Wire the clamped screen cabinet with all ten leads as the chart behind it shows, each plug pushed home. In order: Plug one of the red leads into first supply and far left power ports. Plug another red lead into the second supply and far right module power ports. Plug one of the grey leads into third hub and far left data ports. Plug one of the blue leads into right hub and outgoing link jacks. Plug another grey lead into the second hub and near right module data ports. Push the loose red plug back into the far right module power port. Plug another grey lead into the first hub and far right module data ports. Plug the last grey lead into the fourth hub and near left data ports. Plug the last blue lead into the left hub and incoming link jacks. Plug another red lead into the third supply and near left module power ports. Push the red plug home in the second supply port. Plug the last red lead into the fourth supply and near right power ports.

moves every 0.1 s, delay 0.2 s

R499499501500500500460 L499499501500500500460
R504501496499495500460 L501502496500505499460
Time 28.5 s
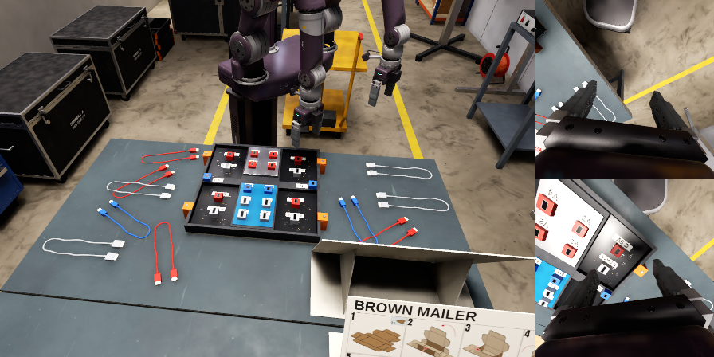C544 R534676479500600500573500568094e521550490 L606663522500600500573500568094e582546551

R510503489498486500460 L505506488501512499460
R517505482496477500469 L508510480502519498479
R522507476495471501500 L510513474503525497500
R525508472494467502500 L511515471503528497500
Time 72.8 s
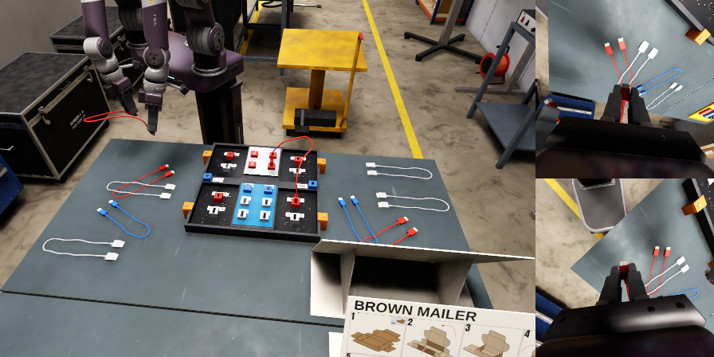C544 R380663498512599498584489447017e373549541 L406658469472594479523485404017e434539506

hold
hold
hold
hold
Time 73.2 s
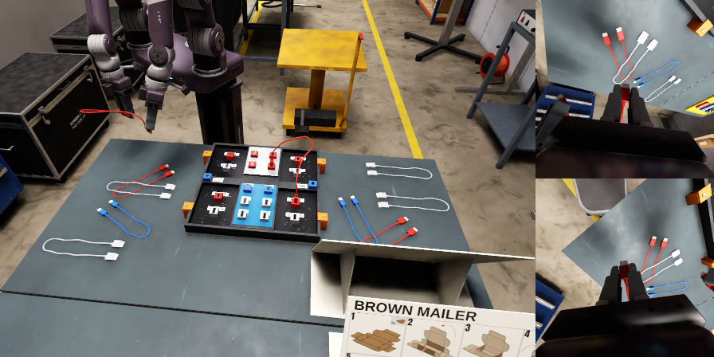C544 R379662495508599493587489451017e373549542 L406656468468592478524485404017e435539507

hold
hold
L500500502
hold
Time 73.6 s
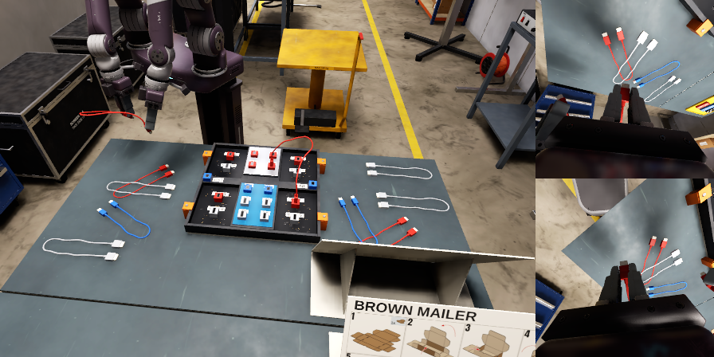C544 R379662495508599493587489451017e373549542 L406656468469592478524485404017e435539507

L500499501500500501500
hold
hold
B500503504
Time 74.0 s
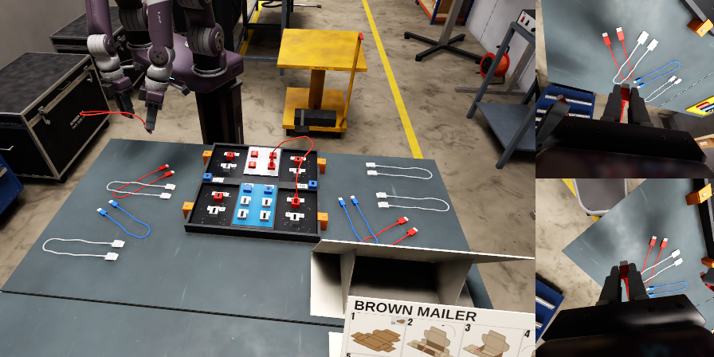C544 R379662495508599493586489451017e373549542 L406657468468592478524485404017e435539507

B501512517
B501524535
B501534550
B500540560
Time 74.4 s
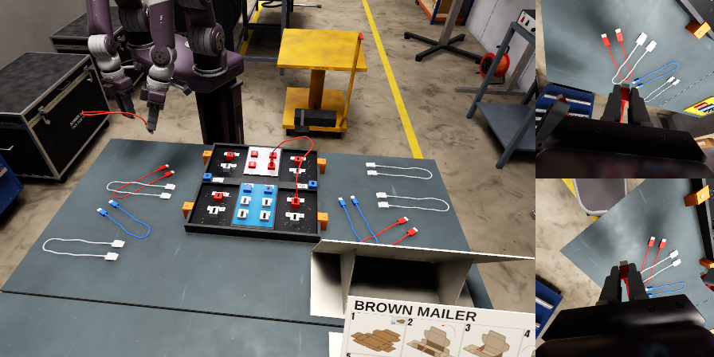C544 R383662493509599493588488454017e379549537 L411656467469592476527485405017e443539505

B500542563
B500539558
B501532547
L496498503499500499500 B501521531
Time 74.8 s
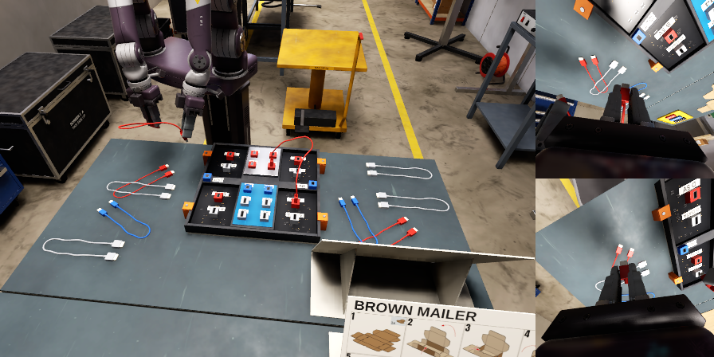C544 R414662477509599495595490470017e401549521 L446657456473592472543486411017e469539500

B500508513
hold
hold
hold
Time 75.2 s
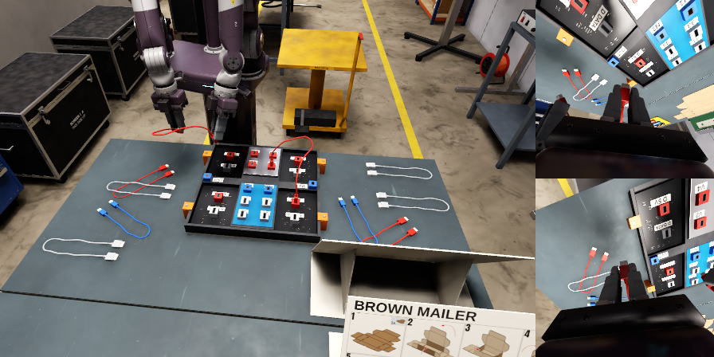C544 R427662473510599496597490477017e407549517 L461657455475592469550485415017e477539501

hold
hold
hold
hold
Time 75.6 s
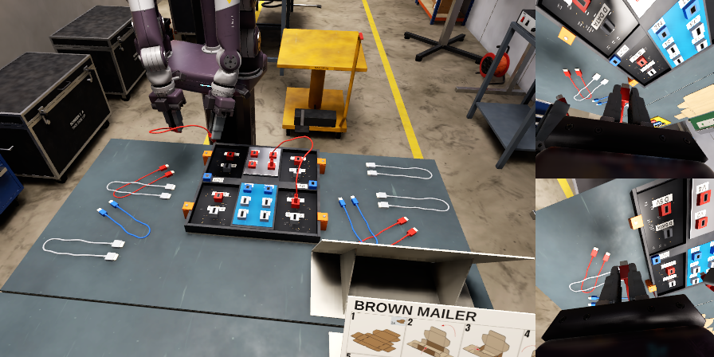C544 R427662473510599495597489477017e408549517 L460657455476592469550485415017e477539500

hold
hold
hold
hold
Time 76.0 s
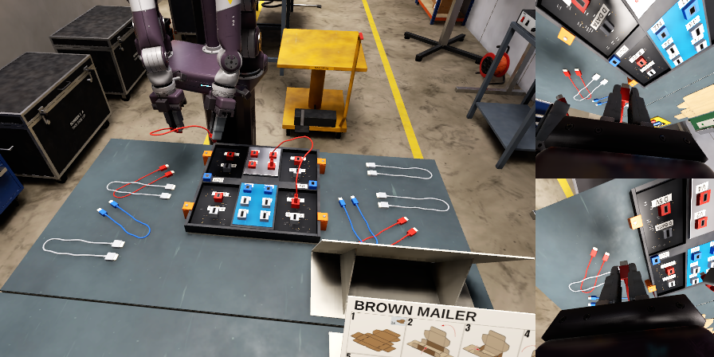C544 R427662473510599495597489477017e408549517 L460656455476592469550485415017e477539500

R500499499499499500500 L500499501
R501498488493495502500 L501498499499503502500
R502496474487489505500 L503497496498506504500
R507493459480484506500 L505496495497509506500
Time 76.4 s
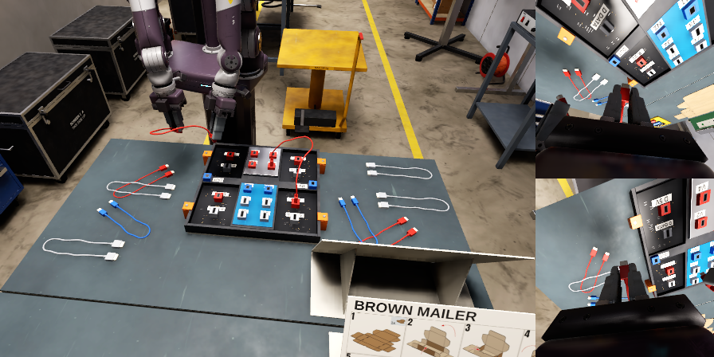C544 R427662472510599494597489479017e408549516 L460656455475592469549485414017e478539500

R514490449475479506500 L507495497496511508500e516503496
R521488447474476504500e505505498 L509492501496512509500e518504501
R525487448474475501500e505509490 L510489505497512510500
R528487450475474499500 L510487509497513510500e519500502
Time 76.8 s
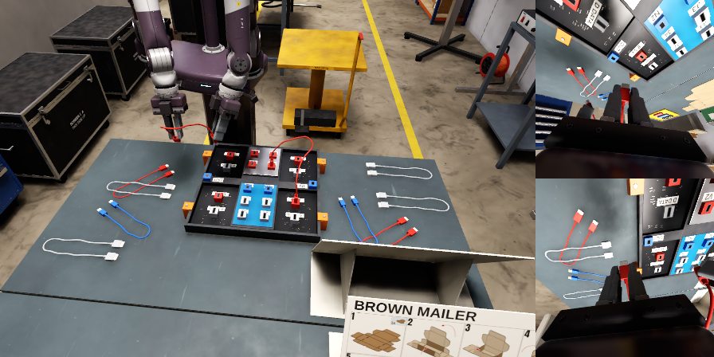C544 R431659454507594468600495507017e411552515 L462655453462587470538485409017e484540498

R530488453476473497500 L511487511497513509500e518501504
R531488456478471496500 L514487514498513508500e518501505
R532487460479470495500 L516486516498513508500e518501504
R532488468482470494500 L519490515499512506500
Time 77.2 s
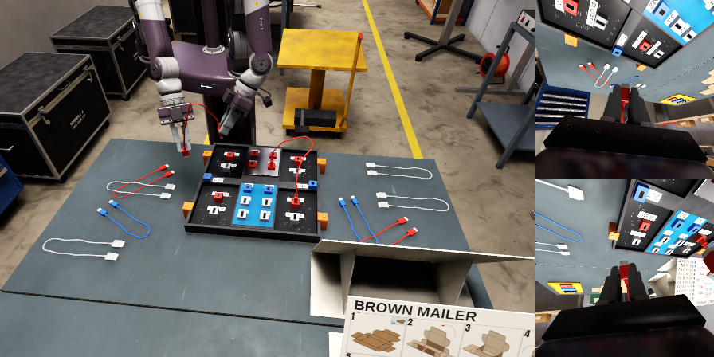C544 R444655433526578444589502545017e412558508 L468650457444579475523485404017e492540500

R530490475485471493500 L524496513499511504500
R523500486490473495500 L537507505500507499500
R517514497495475497500 L548519498500502495500
R511532507500476500500 L543535498503502494500
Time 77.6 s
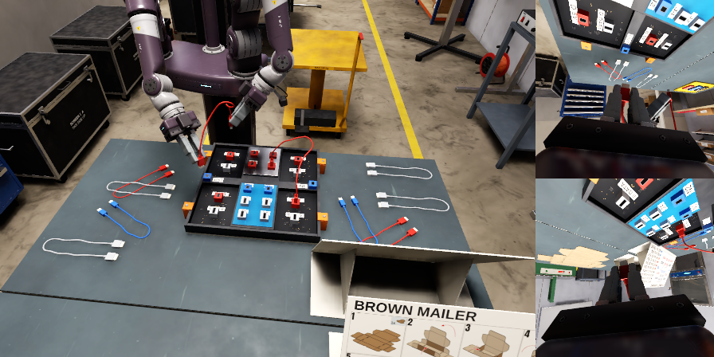C544 R457652420557562446563510577017e410568499 L477646462434574483508484402017e501543500

R506548515504477502500 L529548502505504495500
R501557521507479504500 L509556507507507498500
R496557524508481505500 L493557510509508500500
R495547522507484505500 L488549511508507501500
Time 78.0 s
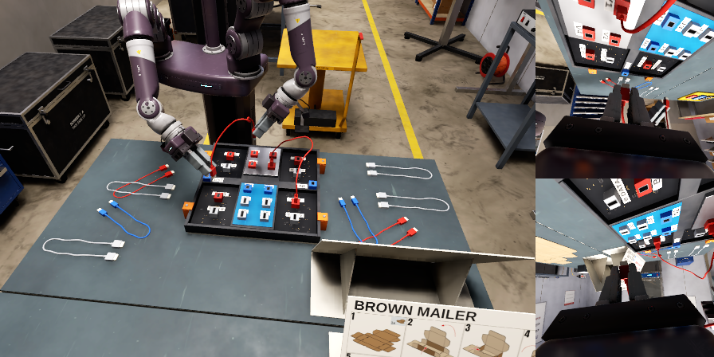C544 R462668424571564470532509594017e409585490 L493663462437577491501489401017e514556488

R495535518505488504500 L490537509505506500500
R496519512503493503500 L494522507
R497508507 L496510504501501499500
R499502504 L498503503
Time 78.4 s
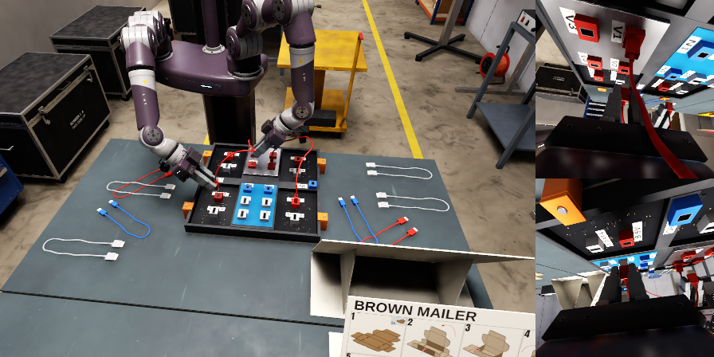C544 R460686432571570491511501599017e408598486 L489682466436576505491499400017e517570477

R499500502500499500500 L499500502500501500500
R500499501
R499499501500500500500
hold
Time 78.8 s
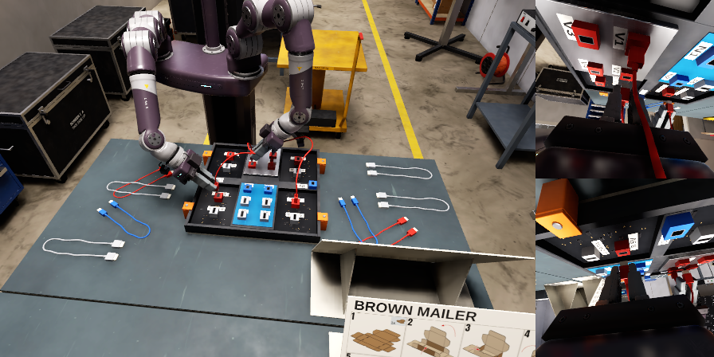C544 R460687433570571493509500600017e408599486 L489684467436577506490500401017e517571477

hold
hold
hold
R500500501 L499500501
R501503502501500500500 L499502501
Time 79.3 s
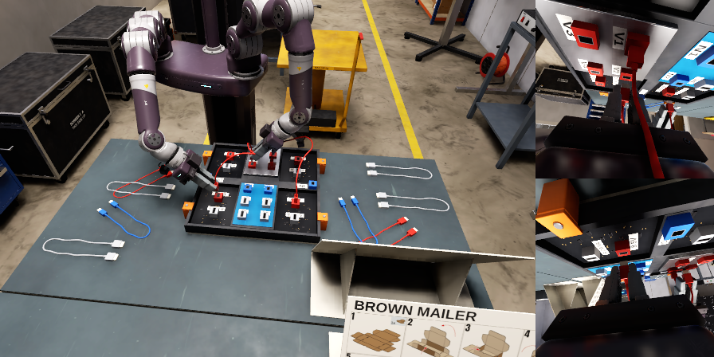C544 R460688433570571493510500600017e408599486 L489684467436577506490500401017e517571477

R501504502 L500503501501500501500
R500504502 L500504500
R500504502500499500500 L500504501
R500505502 L499504502
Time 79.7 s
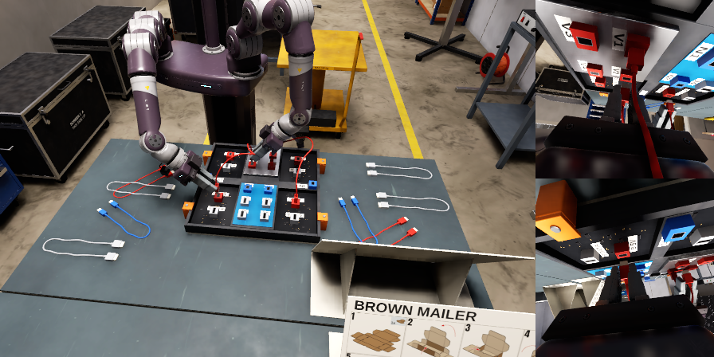C544 R460689433570571494510499600017e408600486 L489685466435576507490501401017e518573476

R500504501 L499503501
R500503501 L499503501
R500502501 L500503501
R499503501 L500503501
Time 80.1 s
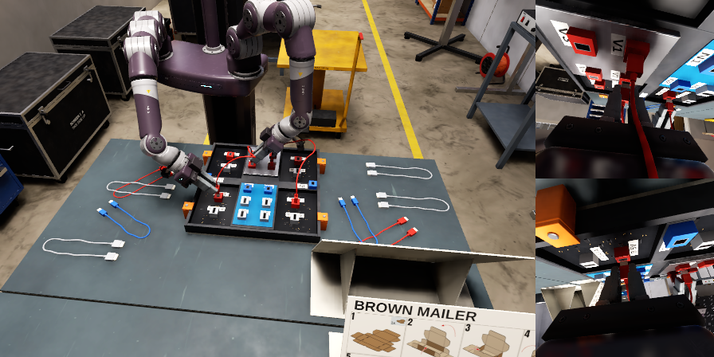C544 R460691433570571495509499600017e409603486 L488687466435576507490501401017e518574475

R499503501 L500503501
R500503502 L500503501
hold
hold
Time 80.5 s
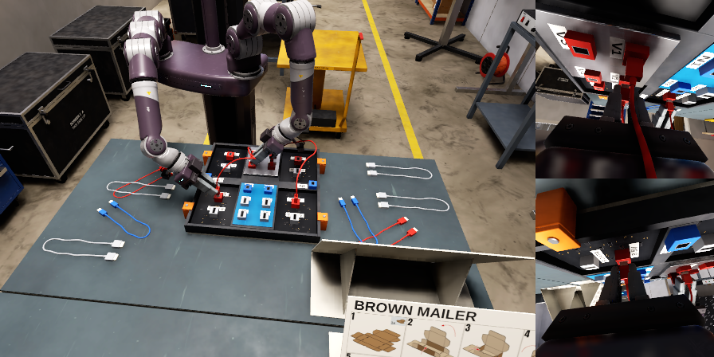C544 R460692433571571494509499600017e409604486 L489688466435576507490500401017e519576475

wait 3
R500502502 L499502501
R500503502 L499503501
R500505502 L500504501
R500506501 L500505501
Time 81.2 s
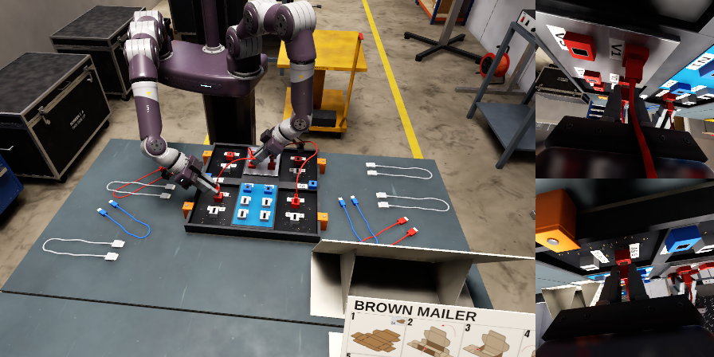C544 R460693433571571494509499600017e409604486 L489688466435576507490501401017e519576474

R500506501 L500506501
R500506502 L500507501
R500508502 L500507501
R500508502 L500505501
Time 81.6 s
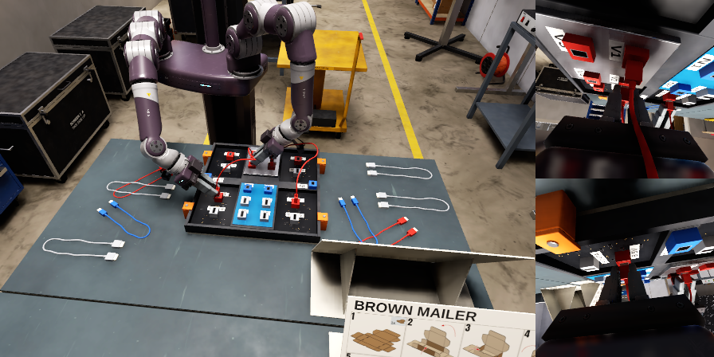C544 R460693433571570494509499600017e408605486 L489689466434575507490500401017e519577474

R500508502
L500505501
hold
hold
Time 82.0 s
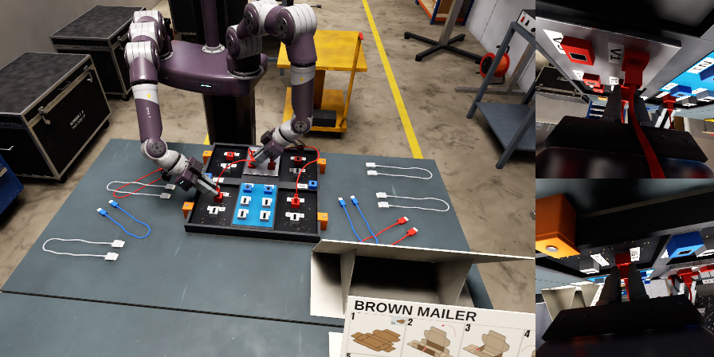C544 R460694433571570494509499600017e408606485 L489690466434575507490500401017e520578474

R500502502 L500502501500500499500
R500499502500500500513 L499499501500500500513
hold
R500498502 L499498502
R499497502
R498497502 L500497502
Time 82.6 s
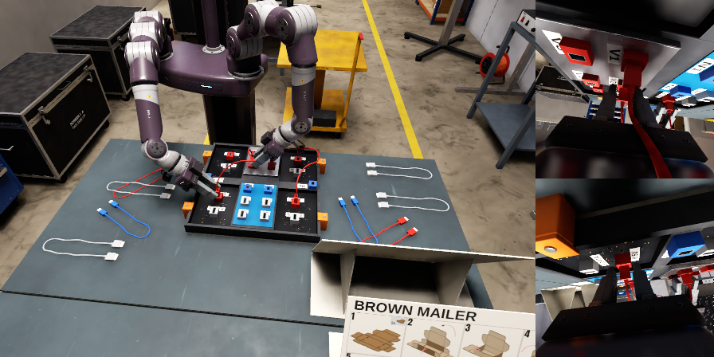C544 R461694433571570494509499600030e408605486 L489690466434575507490501401030e520577474

R494493501 L504493501
R490487502 L508487500
R486482503 L512482500
R484479503500500500504 L514477500500499499504
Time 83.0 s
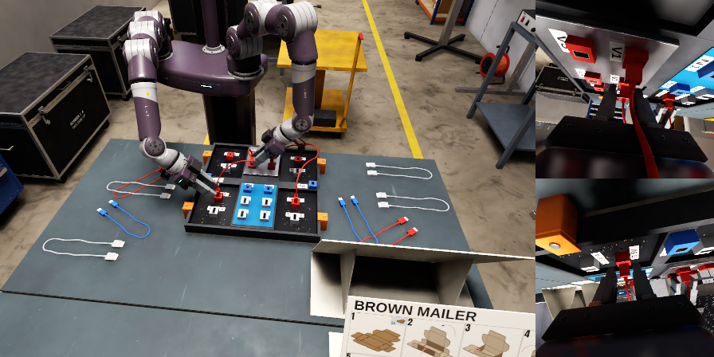C544 R458692433571570494509499600030e407602486 L490687466434575507490500400030e520575476

R485483501499499501500 L514473498498496497500
R486487499499498502500 L514468495495493494500
R483488498498498503500 L516459491492490491500
R479486497497499503500 L517451487490488489500
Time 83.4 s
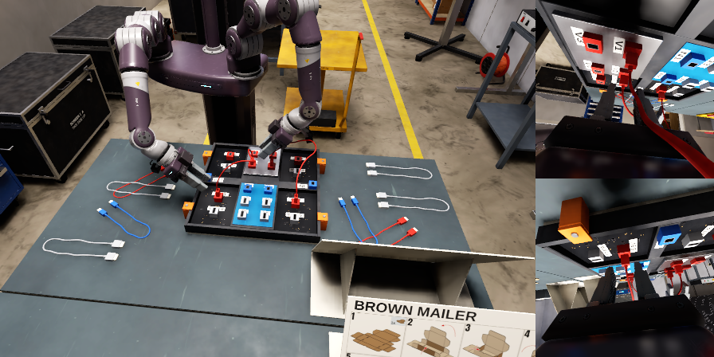C544 R452685433570571494508500600034e404595486 L497675465438578500496497400034e519564483

R475486496497499504500 L515446481487487488500
R473488496498500504500 L511447475486487488500
R469488494497501505500 L503451467486487489500
R465487493497501506500 L494457460486485490500
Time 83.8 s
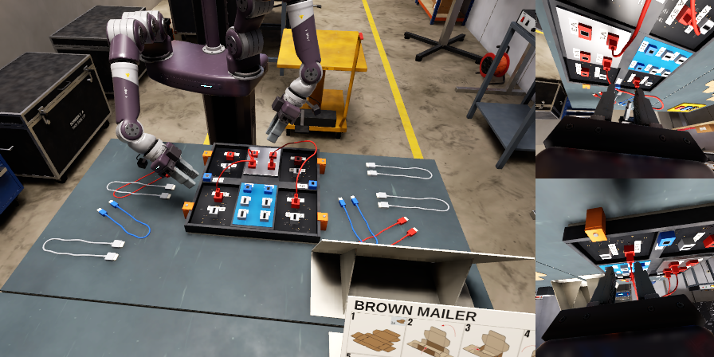C544 R442679431567574492507505600034e399589487 L504654456455586475513479403034e507545500

R459485492496502506500 L483474454489483493500
R455483492495503507500 L474489451492481496500
R453482491495503508500 L469497451494478497500
R451482491494504508500 L466500453495476497500
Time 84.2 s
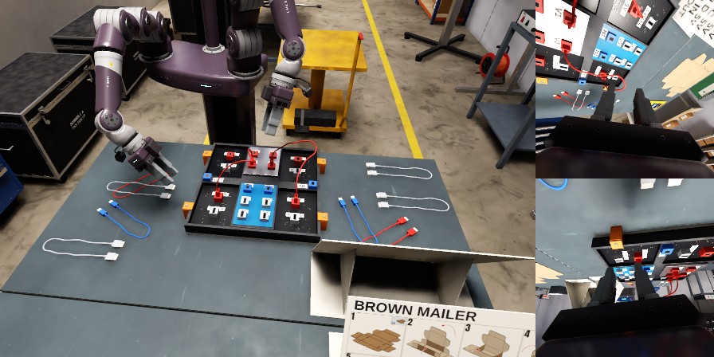C544 R425673427559579485509512599034e391582489 L498643437474585453532462413034e494539504

R449480492493506507500 L462501459496473498500
R448479493493507508500 L458500466498472499500
R454481495494506507500 L460499478499474500500
R464485496495505506500 L466499487499479500500
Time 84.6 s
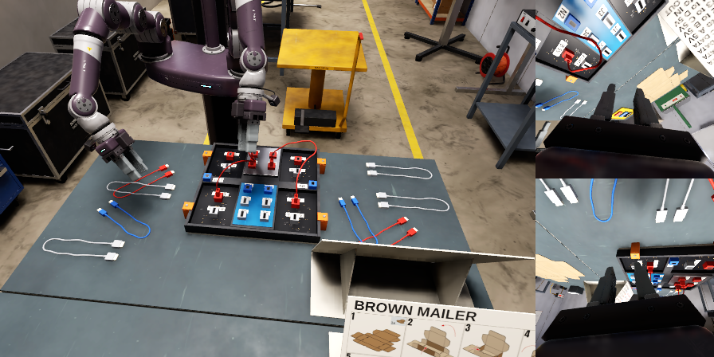C544 R404665423549583473515522596034e383574493 L483644418498583444560456433034e482542497

R479491499497503504500 L480499495499488500500
hold
hold
hold
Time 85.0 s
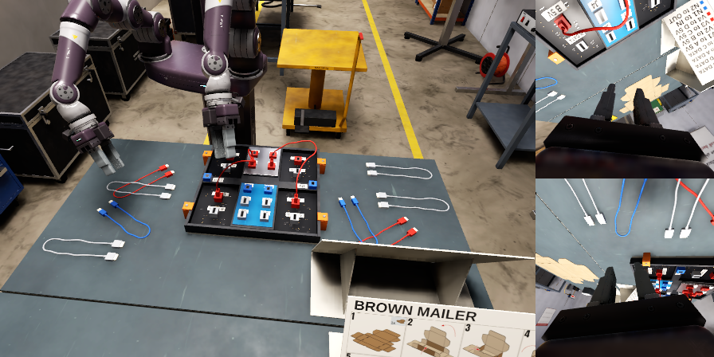C544 R394661422543584467518528594034e379571496 L473643414510583445572455447034e475545495

L499500501
hold
B500501501
R500499501 B501505504
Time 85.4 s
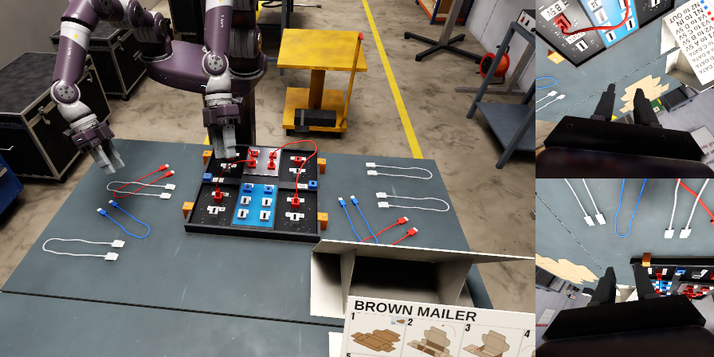C544 R394661422543584467518528594034e379571496 L473644414510583445572456446034e475545495

B502512509
B503518514
L504501499 B505524519
B506530524
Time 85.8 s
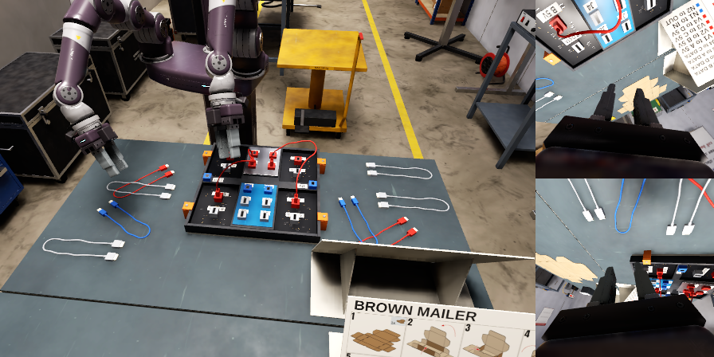C544 R401661419544584468516528595034e385571492 L480643413511583445573455448034e481545494

B506536528
B507541532
B508546536
B508550539
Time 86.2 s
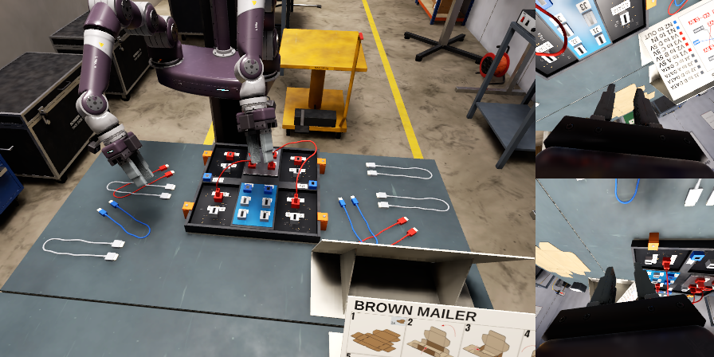C544 R426661408546584472508528596034e404571480 L506643409516583446577455454034e500545490

B508555543
B509559547
B510562549
B510565551
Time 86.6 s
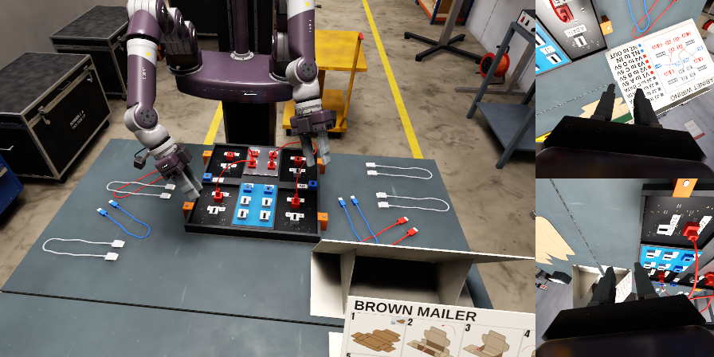C544 R467661397549584478495528596034e436571465 L546643408522583448582456464034e529545487

B510569554
B511572556
B511572556
B510573557
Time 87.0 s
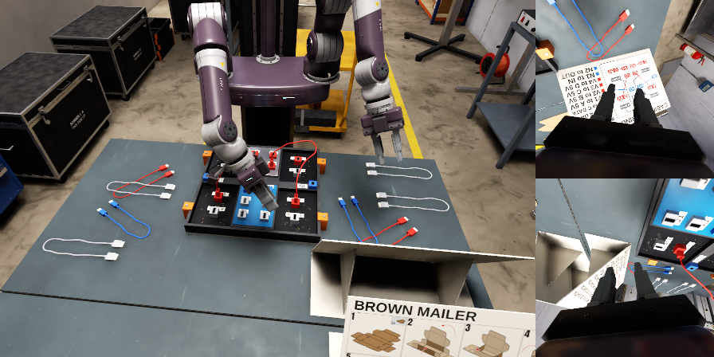C544 R519661390552584486480528594034e477571452 L595643413530583452587456478034e566545489

B510574558
B511574558
B511573557
B511572556
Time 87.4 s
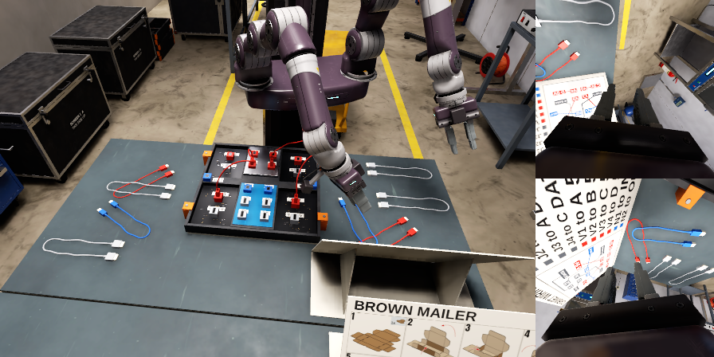C544 R577661392554584495464528589034e524571446 L647644428538583458589456493034e606545497

B510571555
B510568554
B510565552
B509562549
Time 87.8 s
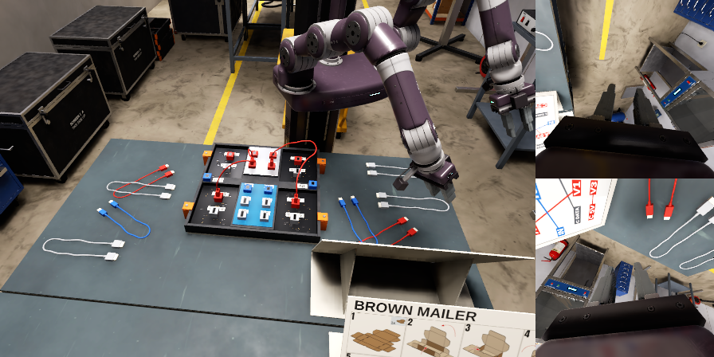C544 R631662403554584504450527582034e570571448 L695644450544583465589456508034e642545512

B509559546
B509555543
B508550539
B508546536
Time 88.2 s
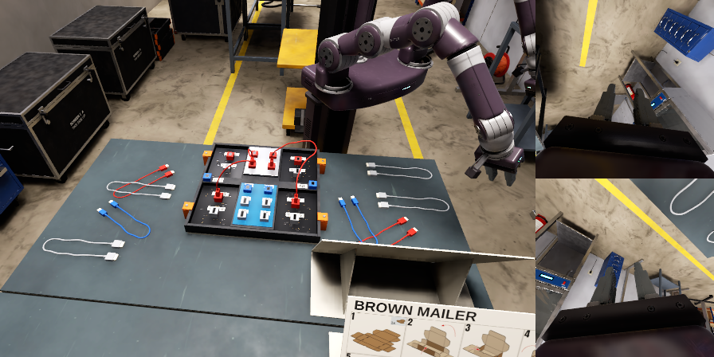C544 R674661419552584512439527574034e607571455 L731644475548583471587456520034e670545528

B507541532
B506536528
B505530523
B504523519
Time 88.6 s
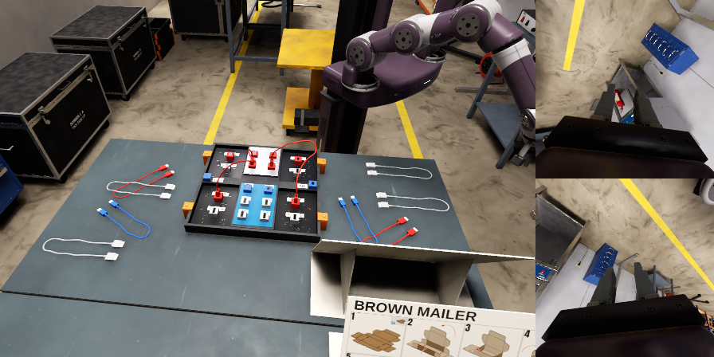C544 R703662434551584517432527568034e633571463 L754644495551583476585456529034e688545542

B503517514
B502511509
B501506504
hold
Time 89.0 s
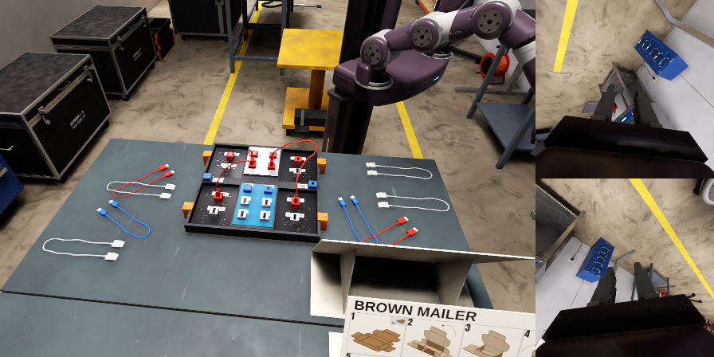C544 R715661441550584519429528565034e644571468 L763644505552583479584456533034e695545549

hold
R491507495499503500500 L488510495501495503500
R483516489498507501500 L477523490503490507500
R475524484498511503500 L464534486505485510500
